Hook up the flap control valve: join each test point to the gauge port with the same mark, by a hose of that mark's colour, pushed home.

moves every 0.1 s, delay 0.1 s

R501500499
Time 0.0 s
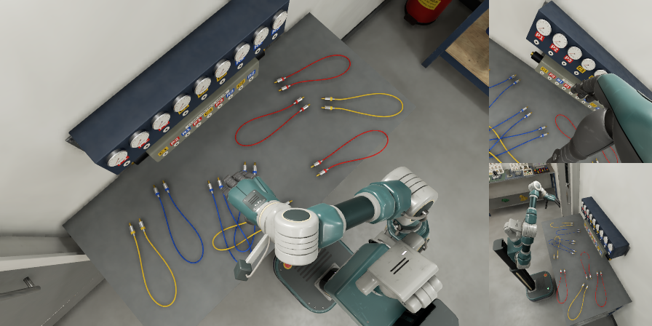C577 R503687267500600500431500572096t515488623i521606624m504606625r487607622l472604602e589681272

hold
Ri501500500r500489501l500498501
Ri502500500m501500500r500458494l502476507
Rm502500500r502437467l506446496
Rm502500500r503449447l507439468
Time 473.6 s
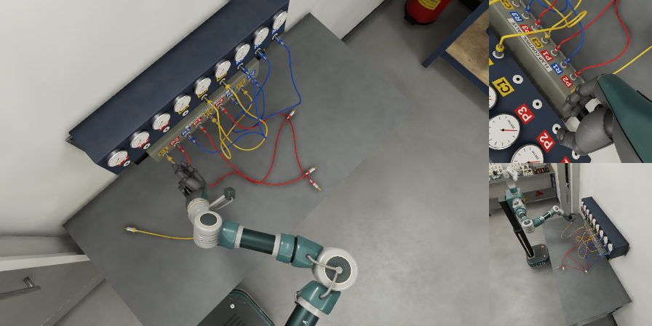C577 R456738300431500572527593526024t515527624i523566626m507567625r490540566l479539560e557713232

R500475498e500476500
R500477498e500476500
R500483498e500478500
R500489498e500485499
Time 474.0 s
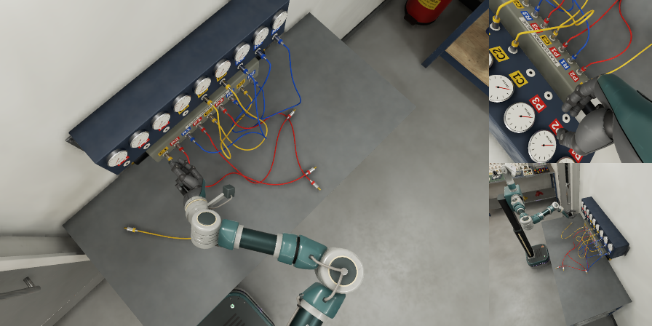C577 R456728300431500572527593526024t515527624i523566626m507567625r490540566l479539560e557703232

R500495498
hold
hold
hold
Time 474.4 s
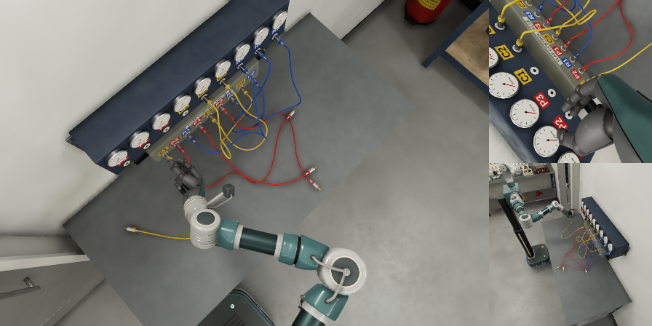C577 R456725300431500572526593526024t515527624i523566626m507567625r490540566l479539560e557699232

R499500498500500499500
R494508494499497496500
R487518489499494493500
R479529483499488487500
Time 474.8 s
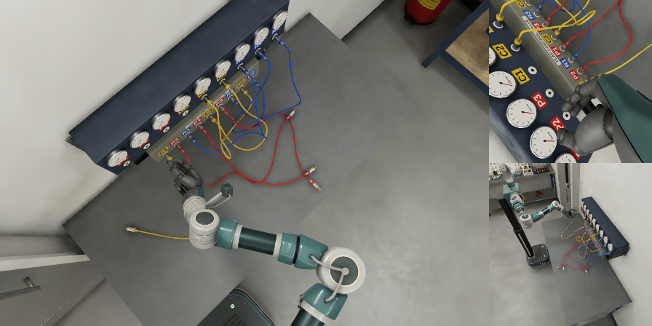C577 R455728299429502570529592526024t515527624i523566626m507567625r490540566l479539560e556699233

R474535480498484482500
R473537480498481478500
R474535481498480477500
R476533482499480477500
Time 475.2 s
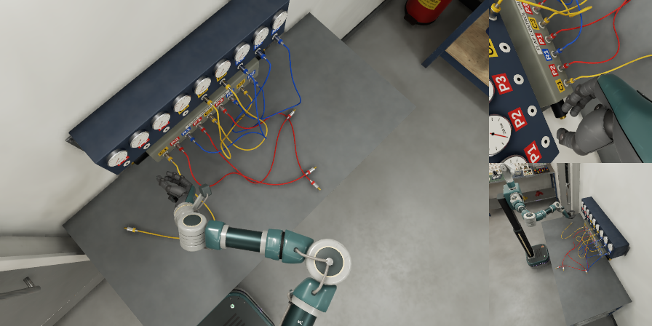C577 R444742292419523553545583532024t515527624i523566626m507567625r490540566l479539560e550699237

R477531483500480477500e473493512
R478530484501479477500e471494512
R478528485501479476500e467494512
R478529484501480476500
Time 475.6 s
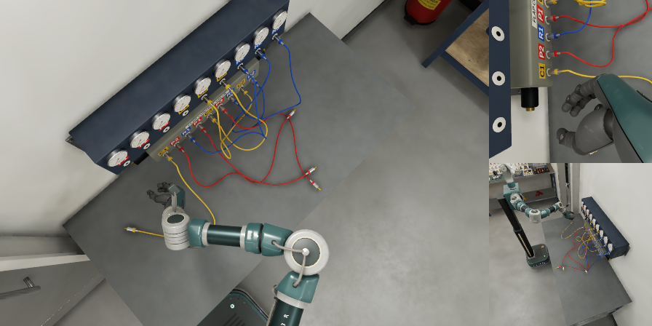C577 R435756285418549530557567547024t515527624i523566626m507567625r490540566l479539560e539697242

R478528484503480477500
R478529484503480477500
R478529484504480477500
R477529484505480477500
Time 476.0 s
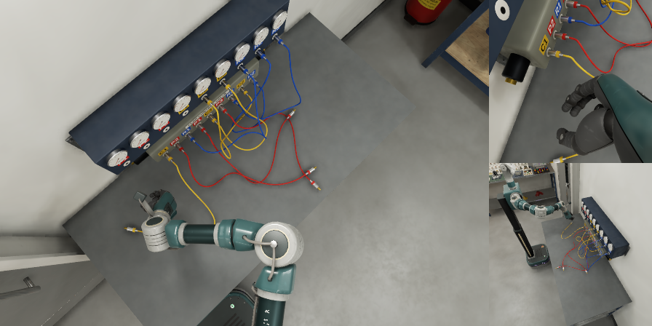C577 R427769278433573511560545566024t515527624i523566626m507567625r490540566l479539560e523696246

R476530484505480477500
R475532483506480477500e445503499
R474534482507480478500
R473536481508480478500
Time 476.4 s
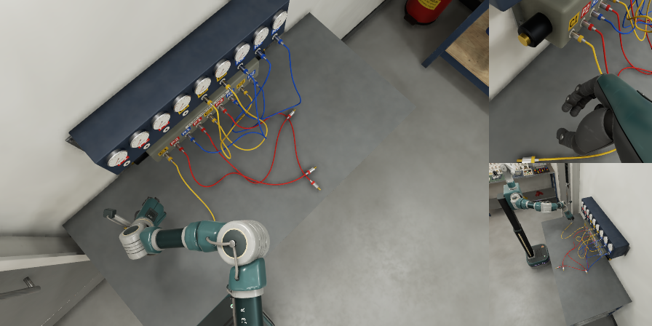C577 R418783272457590502549522584024t515527624i523566626m507567625r490540566l479539560e503697247

R473539479507480479500
R472543478507481480500
R472544479507484483500e451538481
R476543480505489489500
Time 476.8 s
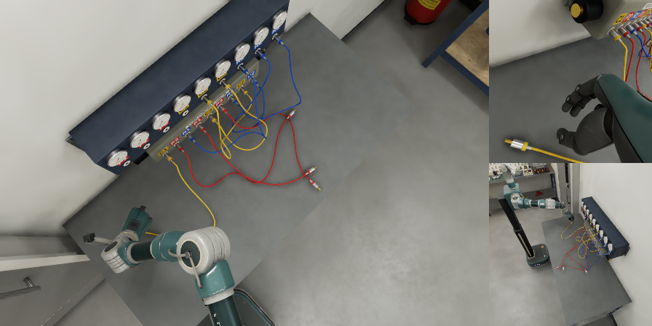C577 R408800264484599503528502596024t515527624i523566626m507567625r490540566l479539560e480703243

R482539484503495495500
R488531489
R492523493
R496512496
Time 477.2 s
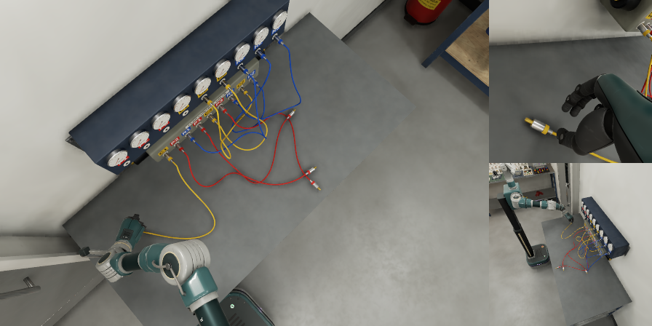C577 R401814259491599506521496598024t515527624i523566626m507567625r490540566l479539560e468716236

hold
R500499499
hold
hold
hold
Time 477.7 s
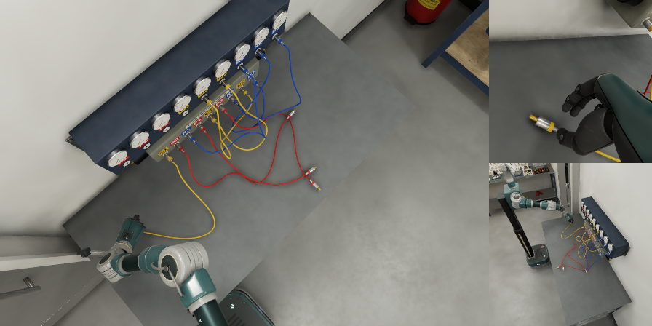C577 R401817259491599506521496598024t515527624i523566626m507567625r490540566l479539560e466719234

R494506499
R488513499500499500500
R487519499e490523487
R491518500e496525489
R498518500501500500500
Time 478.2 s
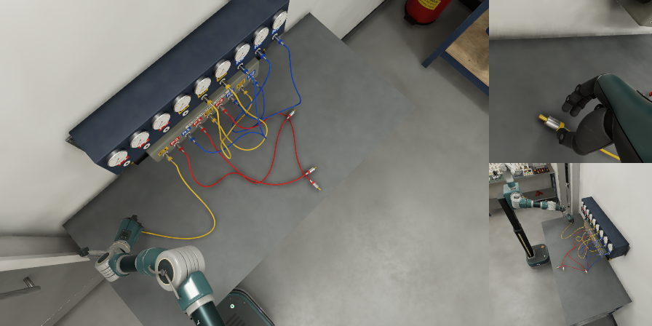C577 R397821259491599505520496598024t515527624i523566626m507567625r490540566l479539560e463724231

R500515499
R500512498
R500508498
R501507499
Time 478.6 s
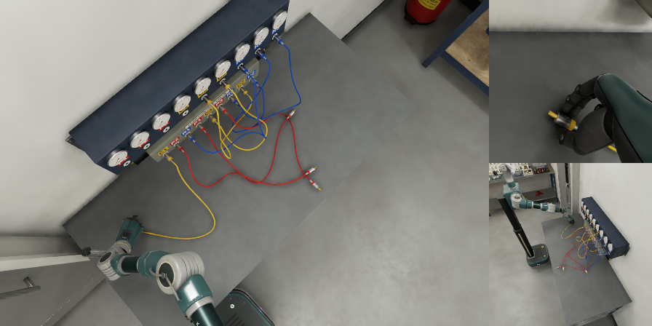C577 R396827259491599506520496598024t515528624i523566626m507567625r490540566l479539560e462730228

hold
hold
Rt501499501
hold
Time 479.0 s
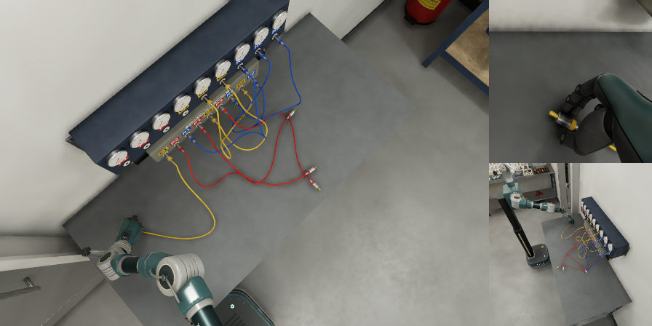C577 R396827259490599506520496598023t514528624i523566626m507567625r490540566l479539560e462730228

Rt501503501i500494500m499496501
R502507498
Rt501504500i500493499m500495500
Rt501506500i500493500m500494500
Ri500494500
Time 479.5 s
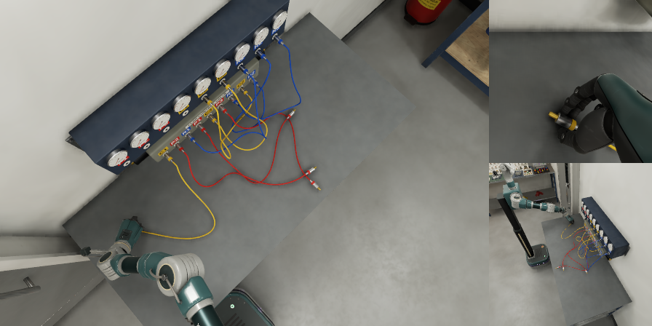C577 R396827259490599506520496598018t514529625i523560626m506563626r490540566l479539560e462730228

Rt501506500i500495500m500495500
Rt501503499i500497499m500499499
Rt502513496i499493497m500495497r500500499l500500499
Rt503524492i497489495m499491495r500500497l501500497
